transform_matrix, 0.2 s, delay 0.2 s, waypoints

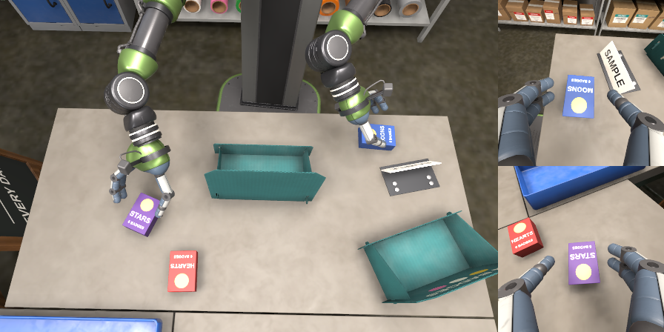R 611 -261 878, 69 -20 -70, -28 -96 0, 79, tips 0 -49 146, 12 47 147, -12 48 147. L 352 269 877, -1 72 -69, 100 2 0, 79, tips 0 49 146, 12 -48 147, -12 -48 147. Base. Camera 787 -6 1596, -37 -3 -93, -11 99 1
right matrix: 0.669 -0.282 0.688 0.611 -0.194 -0.959 -0.205 -0.261 0.718 0.003 -0.696 0.878; gripper: 0.079; thumb: 0.000 -0.049 0.146; index: 0.012 0.047 0.147; middle: -0.012 0.048 0.147
left matrix: -0.016 1.000 -0.015 0.352 0.694 0.022 0.719 0.269 0.719 0.001 -0.695 0.877; gripper: 0.079; thumb: 0.000 0.049 0.146; index: 0.012 -0.048 0.147; middle: -0.012 -0.048 0.147
base: 0.000 0.000 0.000

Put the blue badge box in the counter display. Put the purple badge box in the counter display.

right matrix: 0.669 -0.282 0.688 0.626 -0.194 -0.959 -0.205 -0.265 0.718 0.003 -0.696 0.838; gripper: 0.064; thumb: 0.000 -0.039 0.146; index: 0.012 0.038 0.147; middle: -0.012 0.038 0.147
left matrix: -0.009 1.000 -0.009 0.350 0.687 0.013 0.727 0.289 0.727 0.000 -0.687 0.832; gripper: 0.064; thumb: 0.000 0.039 0.146; index: 0.012 -0.038 0.147; middle: -0.012 -0.038 0.147
